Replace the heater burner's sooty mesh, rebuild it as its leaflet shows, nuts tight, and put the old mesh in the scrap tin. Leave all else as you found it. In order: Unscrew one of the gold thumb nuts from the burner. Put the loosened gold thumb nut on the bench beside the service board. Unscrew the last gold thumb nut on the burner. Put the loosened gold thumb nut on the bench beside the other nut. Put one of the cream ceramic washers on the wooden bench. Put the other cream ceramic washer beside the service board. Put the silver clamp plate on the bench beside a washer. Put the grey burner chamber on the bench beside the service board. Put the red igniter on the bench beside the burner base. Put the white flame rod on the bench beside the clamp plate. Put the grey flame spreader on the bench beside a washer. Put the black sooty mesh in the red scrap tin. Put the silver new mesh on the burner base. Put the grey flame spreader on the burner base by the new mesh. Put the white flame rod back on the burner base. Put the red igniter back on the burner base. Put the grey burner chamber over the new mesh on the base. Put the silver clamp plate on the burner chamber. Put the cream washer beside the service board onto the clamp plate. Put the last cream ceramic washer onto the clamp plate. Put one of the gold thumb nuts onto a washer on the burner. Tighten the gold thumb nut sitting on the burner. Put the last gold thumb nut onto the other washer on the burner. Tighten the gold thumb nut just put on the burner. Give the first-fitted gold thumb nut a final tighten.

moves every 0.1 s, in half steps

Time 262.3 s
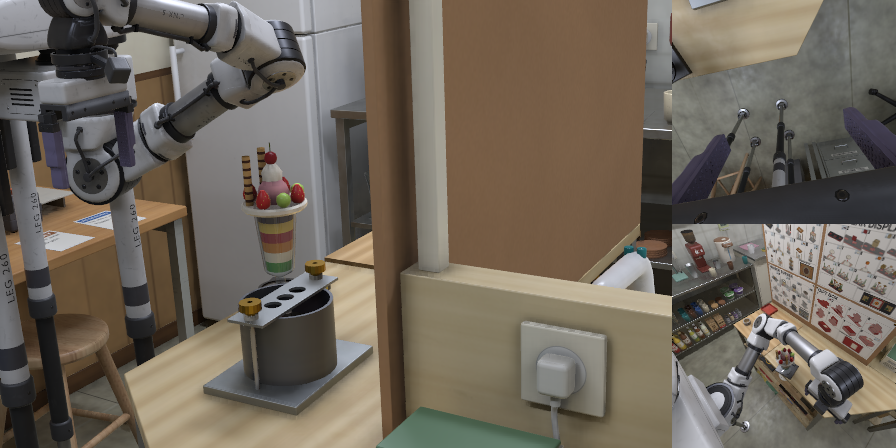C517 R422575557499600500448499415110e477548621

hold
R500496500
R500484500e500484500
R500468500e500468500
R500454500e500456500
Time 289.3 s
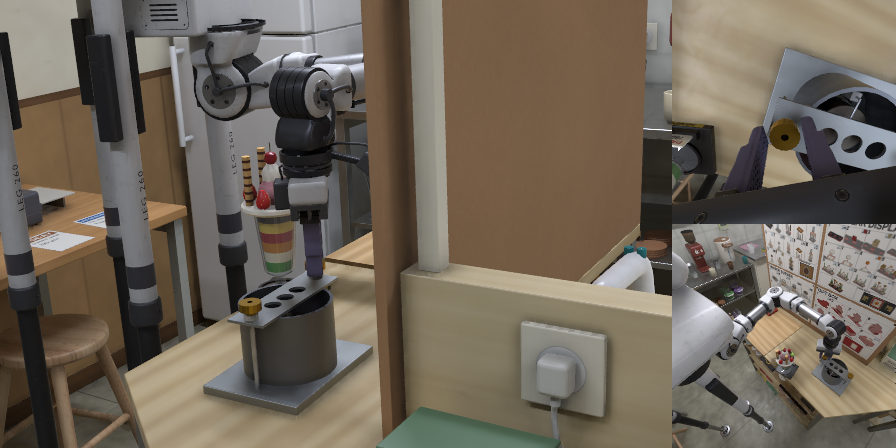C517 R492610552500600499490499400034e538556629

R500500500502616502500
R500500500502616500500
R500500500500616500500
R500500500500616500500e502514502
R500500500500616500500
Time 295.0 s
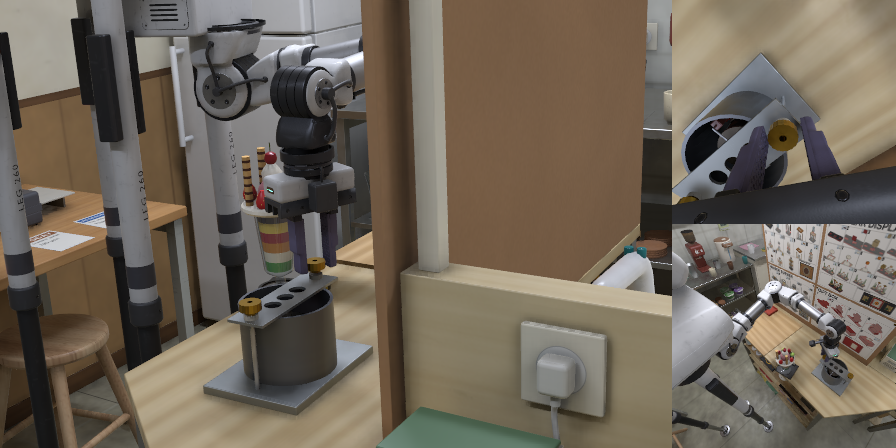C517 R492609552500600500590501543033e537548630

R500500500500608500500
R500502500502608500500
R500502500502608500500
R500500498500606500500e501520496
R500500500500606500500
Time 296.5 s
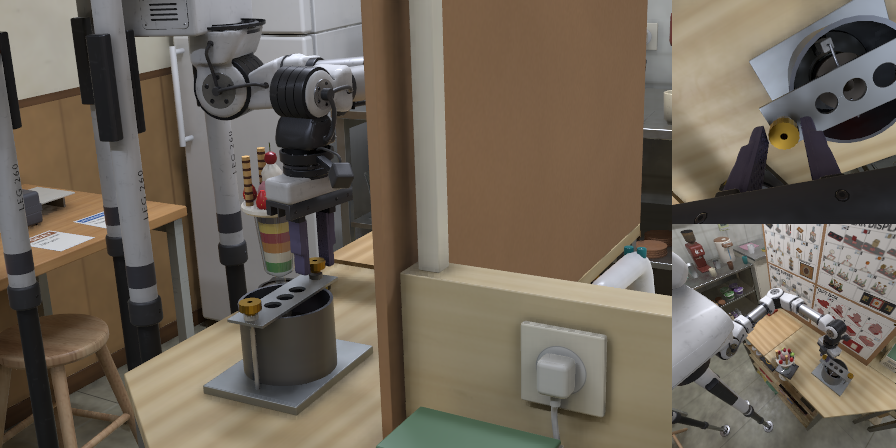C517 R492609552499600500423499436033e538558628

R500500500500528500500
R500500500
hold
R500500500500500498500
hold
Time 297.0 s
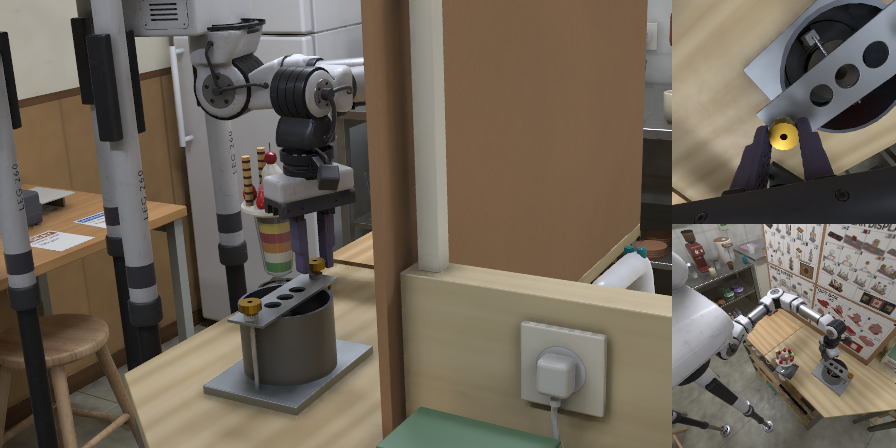C517 R492609552499600500416499446026e538558628

R500500500500500500500
hold
hold
R500500502500458500500e500504500
R500500502500414500500
R500500502500392500500
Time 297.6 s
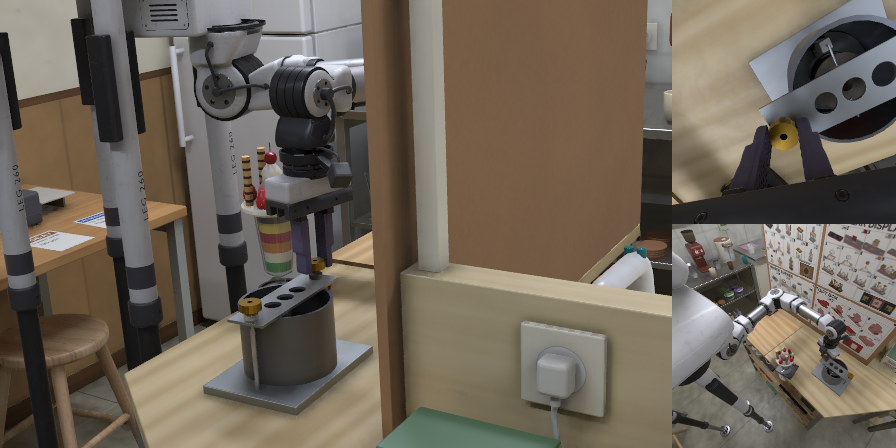C517 R492609552499600499428499431026e538558628

R500498502500392500500
R502498502500392500500
R502498502500390500500
R502498502500390500500
R502498502500392498500
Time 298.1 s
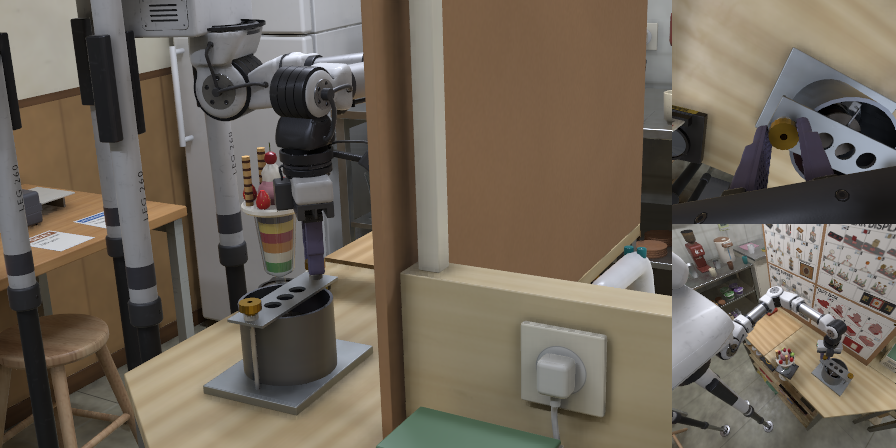C517 R492609551499600500526500403026e538555629

R502498502500392498500
R502498502500390498500
R502496502498390498500
R502496502498390498500e501488506
R501496504500392498500
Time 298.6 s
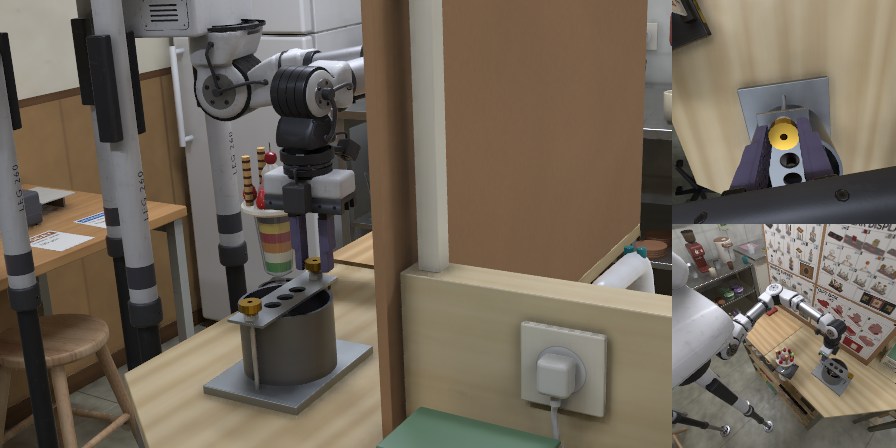C517 R492609551499600500594501467026e537551629

R501496504500392498500
R501496504500390498500
R501496504500390498500
R501494504500392500500
R501494504500392500500
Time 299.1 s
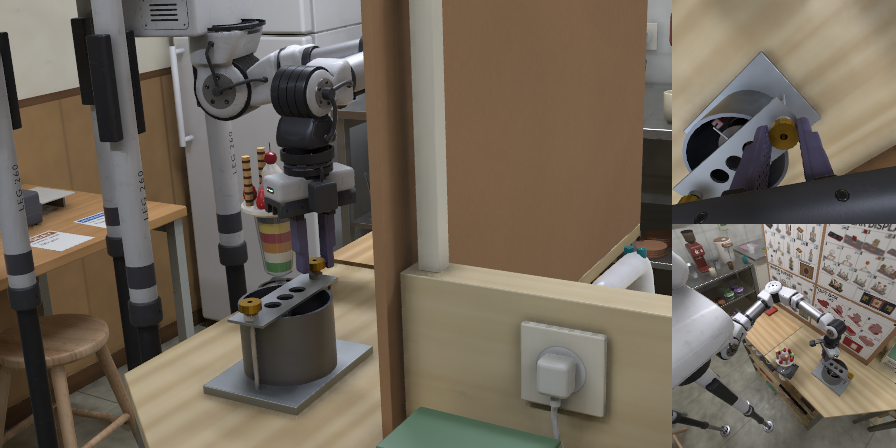C517 R492609551499600499581501559026e537547630

R501494504500392498500
R500494502500390500500
R500494502500390500500
R500494502500392500500
R500498502500392500500
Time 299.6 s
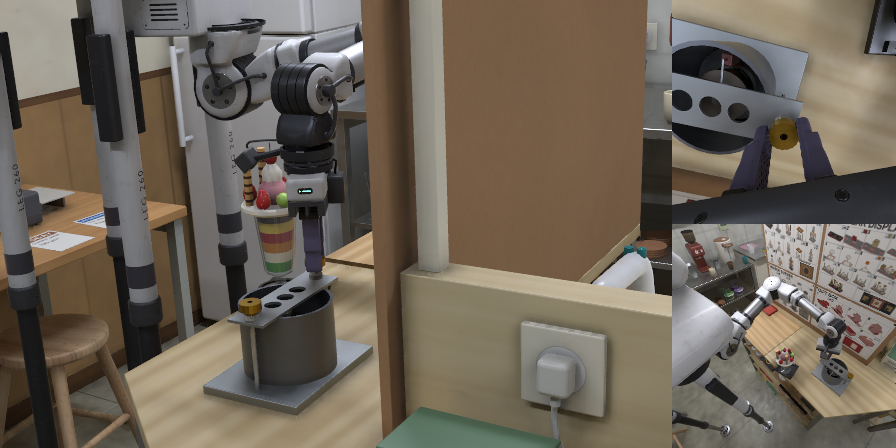C517 R492609552499600499497501600026e535540630

R500498502500398500500
R500500500500434500500
R500500500
hold
hold
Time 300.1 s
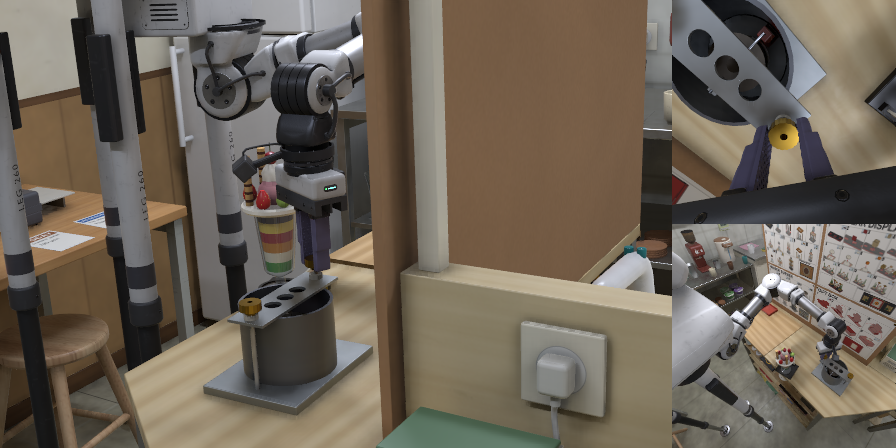C517 R492609552499600499451500587026e534537630

hold
R500482500
R500462502
R506446509500504500500e499482514
R512444520502510500500e504484524
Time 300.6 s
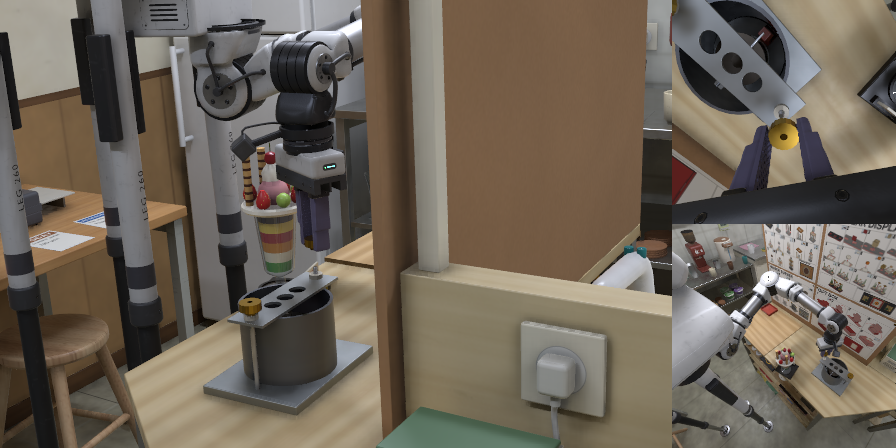C517 R492600553499600499452500588026e534534632

R526464540502520500500
R539490558500530500500
R546506571500536500500
R546510573500538500500
R546516571502538500500
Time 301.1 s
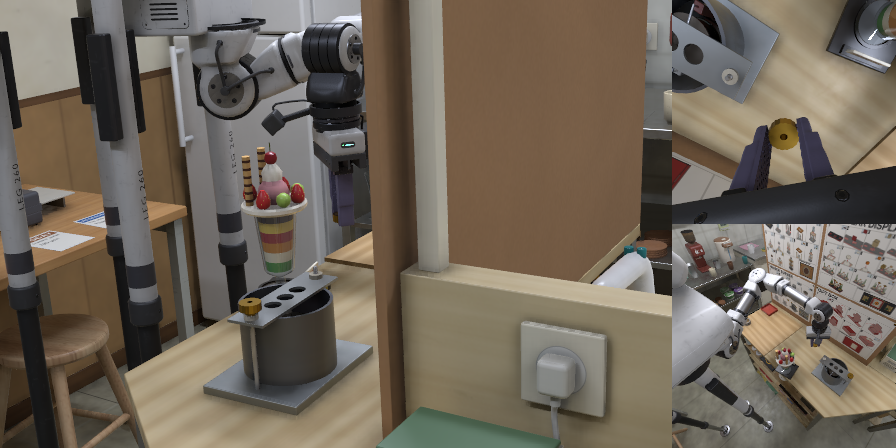C517 R503599569500600499479501598026e539534649

R546524571502538502500
R546534571502538502500e519536582
R546542571500538500500e515542583
R546548571500538500500
R546554571500538500500
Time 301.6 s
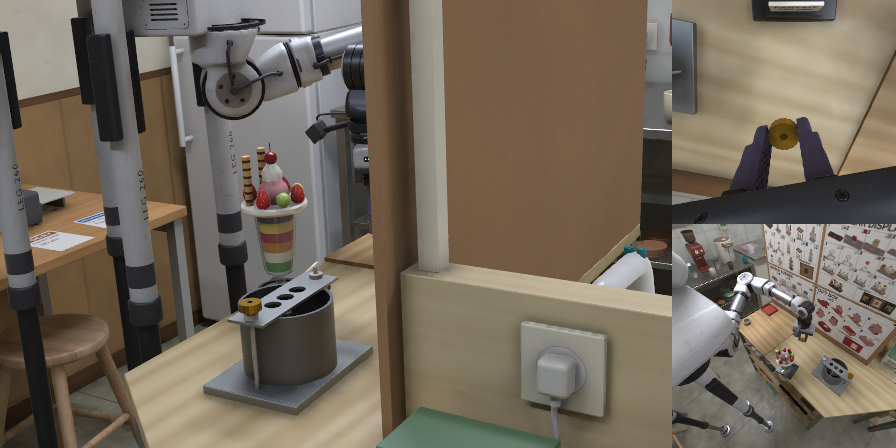C517 R515609587499600499514501599026e544543670

R546556573502536500500
R546556573502536500500
R544556571500538500500
R543556567500536500500
R534558555500528500500
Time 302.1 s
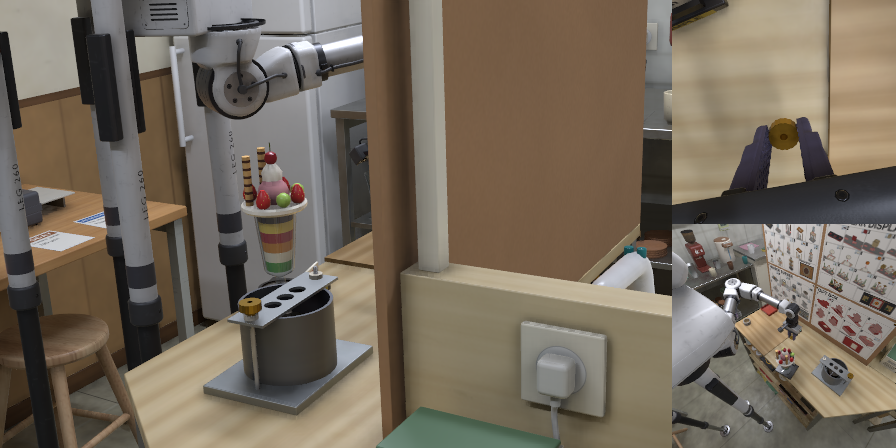C517 R526624605499600500545501589026e542552691

R523562536500520500500
R511560518
R503552506
R500540500
R500530500e502524500
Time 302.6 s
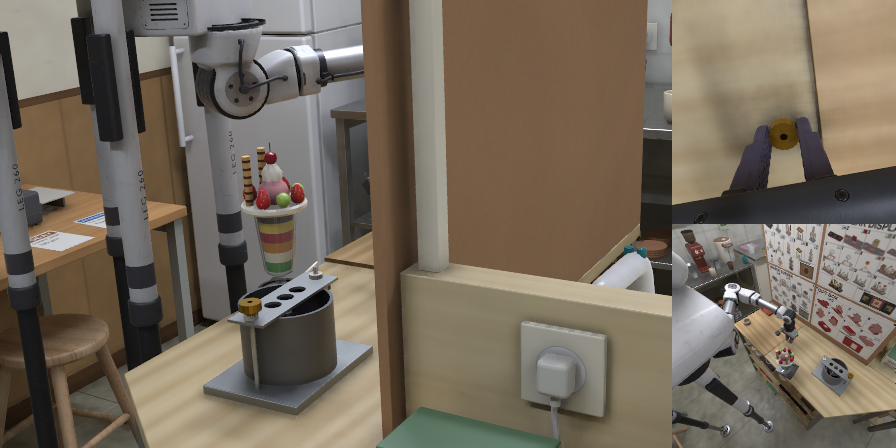C517 R528637609499600500550501586026e541559696

R500516500
R500504500500502500500
hold
hold
R500502500500500500513
hold
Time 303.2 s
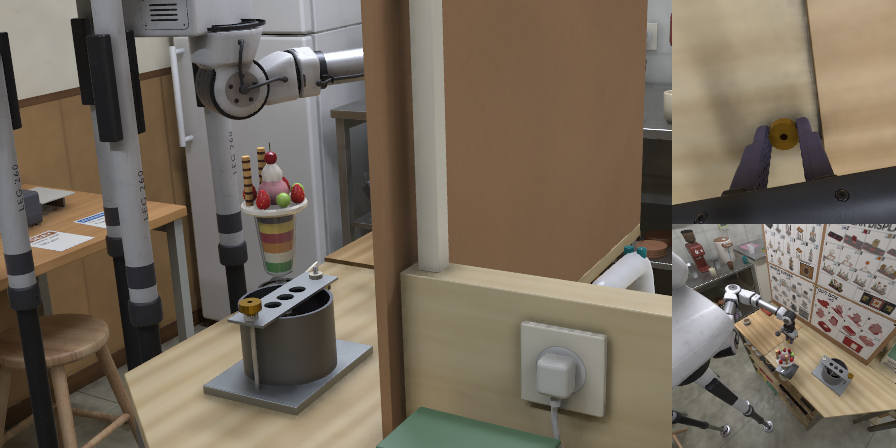C517 R528638609500600499551501586026e541561696

hold
R500502500
R500496500
R500478500
R497456496
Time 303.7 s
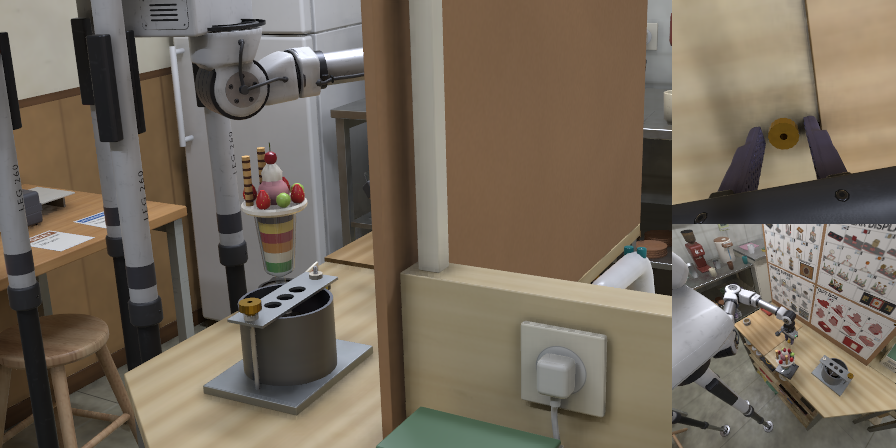C517 R528638609500600499551501586039e541561696

R488442480500508500500
R474436458500518500500
R460442436500530500500
R453450421502536500500
R448456414500540500500
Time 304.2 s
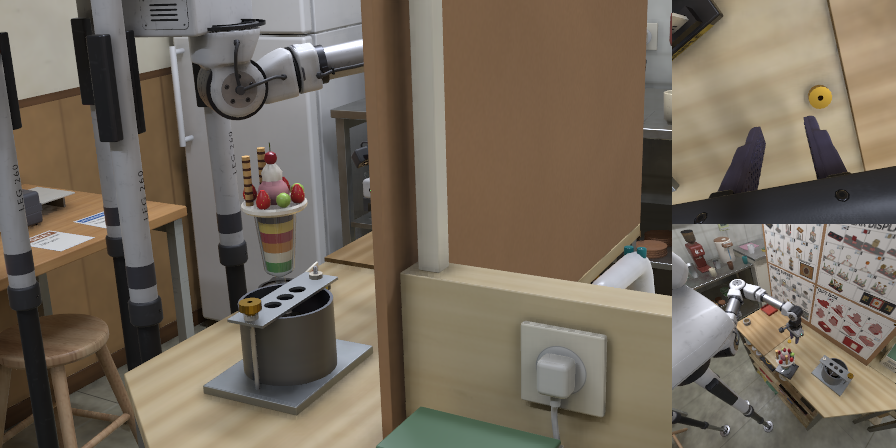C517 R521622597500600500566500575039e544553683

R448456414500540500500
R448456414500540500500
R448456414500540500500
R448458414500540500500
R448460416500540500500
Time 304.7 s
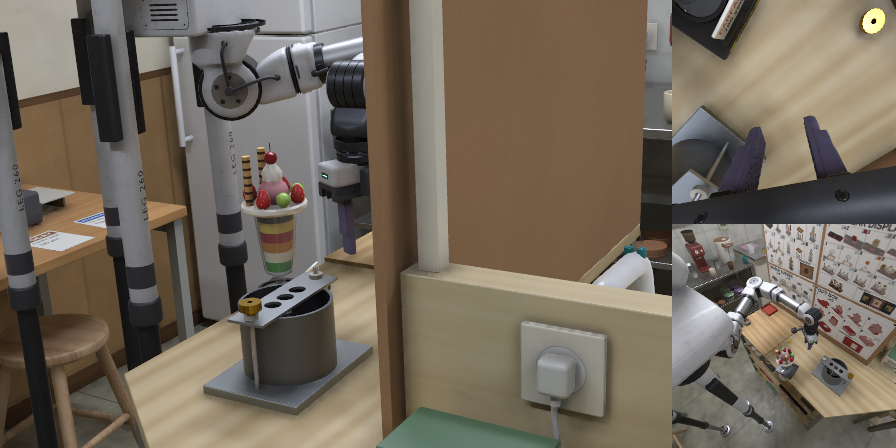C517 R507611574500600500589500546039e544548656

R446462416500540500500e482496402
R446464414500540500500
R448466414500540500500
R448468414498540500500
R448470414498540500500
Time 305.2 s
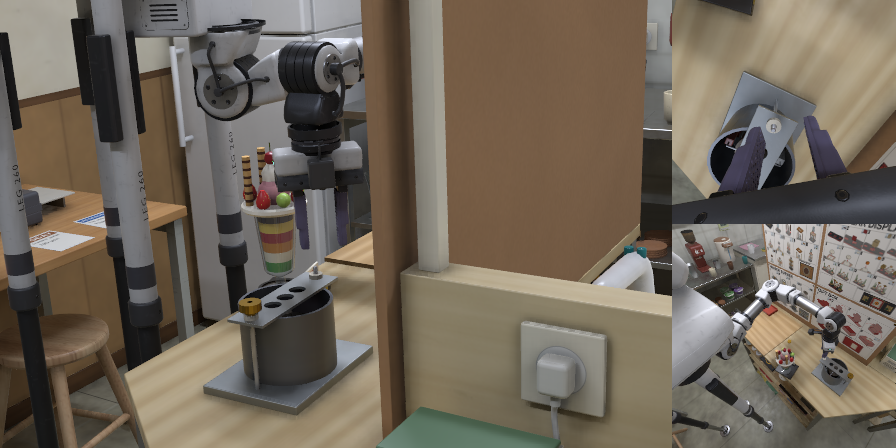C517 R493602552500600500599500512039e537546631

R448472414500540500500
R448472416500538500500
R448474416500538500500
R448474416500540500500
R448480418498538500500
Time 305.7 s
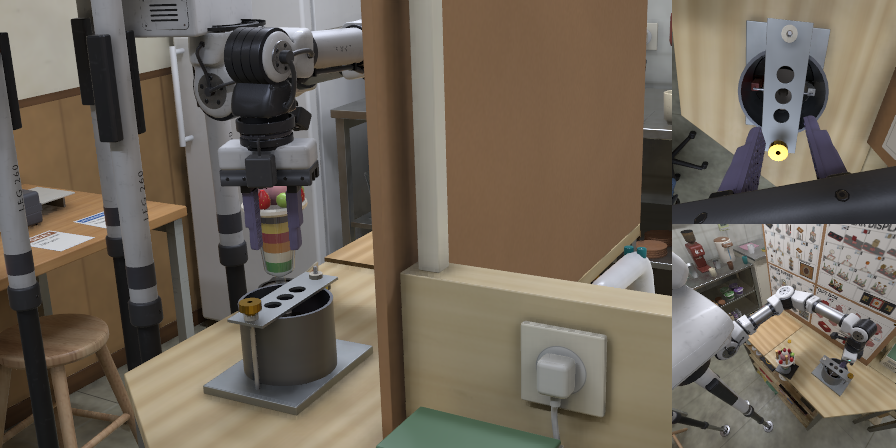C517 R480594530499600501597501476039e523545608

R457504435498530500500
R471532454498522500500
R487548476500512500500
R497548492
R500530500
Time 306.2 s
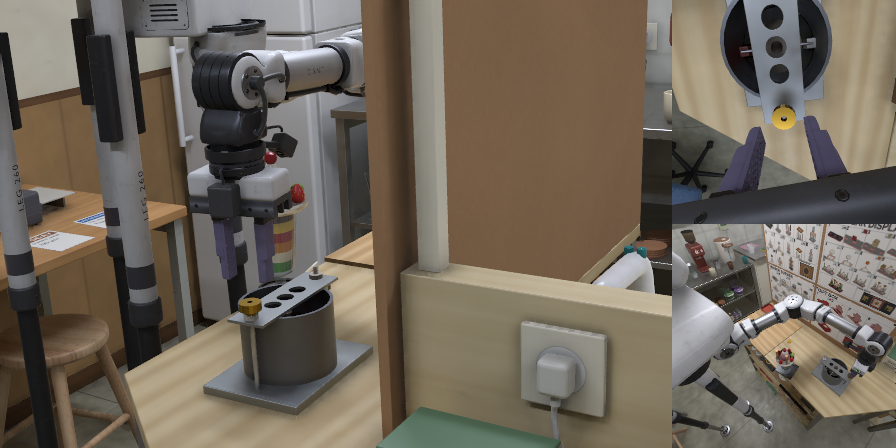C517 R473601520499600500592501460039e515549599

hold
hold
hold
R502518498498500500500
R501534496
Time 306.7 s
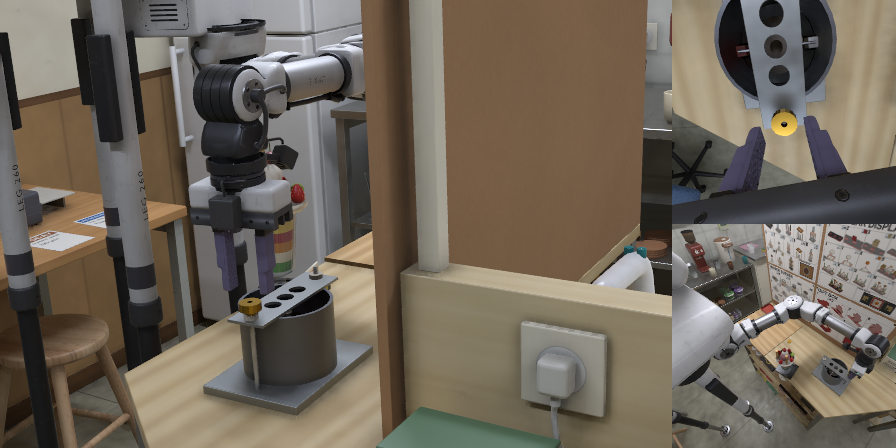C517 R473605520499600499592500460039e515550599

R499540496498500500500
R498532498498508500500
R500518500500546500500
R502506500500588500500
R500500500500612500500
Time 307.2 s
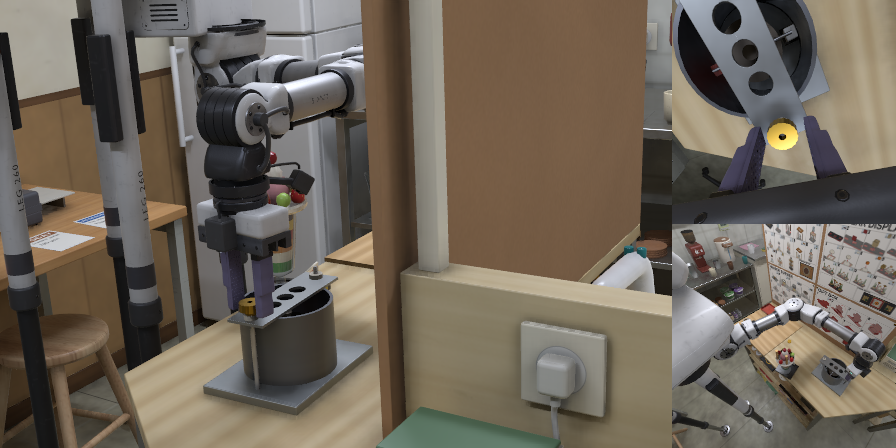C517 R473610519499600499568500426039e516554599

R500500500500616500500
R500500500500618500500
R500500500500618500500
R500500500500616498500e499514496
R500500500500616498500
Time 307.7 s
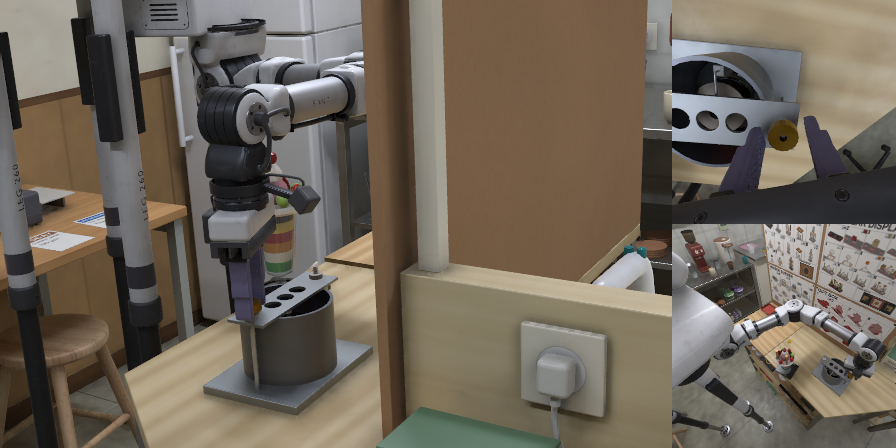C517 R473610519499600499470498405039e516557599

R498500500502616498500
R500500500500610500500
R500500500500570500500
R500500500500528500500
R500500500
